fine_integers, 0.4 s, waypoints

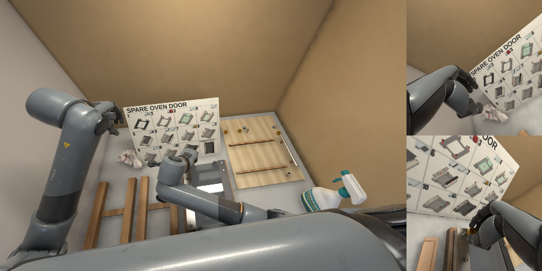R 416 18 76, 0 -1 -100, 86 -50 1, 14, tips 17 30 123, 25 62 125, 6 61 125, -14 43 56. L 499 242 284, 0 0 -100, -100 1 0, 35, tips 17 -21 123, 26 -72 125, 6 -73 125, -13 -40 66. Base. Camera 121 -10 711, 57 -8 -82, -14 -99 0
41603,1791,7614,27186,15622,1,1426,1663,3046,12343,2484,6168,12451,560,6077,12461,-1356,4276,5625,49891,24154,28397,-22141,22259,-26,3483,1668,-2111,12328,2582,-7222,12482,560,-7265,12453,-1310,-4007,6627,0,0,0

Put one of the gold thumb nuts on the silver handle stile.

42095,2506,7008,27185,15629,10,0,1777,3737,12172,2485,5883,12369,560,5618,12290,-1354,4280,5618,49893,24150,28397,-22136,22255,-31,3475,1660,-2121,12327,2588,-7306,12418,560,-7318,12434,-1322,-3999,6627,-11,0,-1
